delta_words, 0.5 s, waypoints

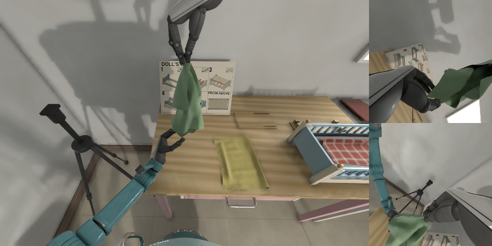R 4 157 349, 0 100 0, -98 0 17, 0, tips 15 46 125, 23 55 127, 2 53 126. L -16 464 341, 87 -45 18, 21 0 -98, 26, tips 15 -27 125, 21 -68 125, 4 -68 125. Base. Head 0 49. Camera 1420, 0 75 66, 100 0 0

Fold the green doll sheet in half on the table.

R right 0t504532484i496476489m502489493 L right 0 close 16t500491500i500507500m500509500
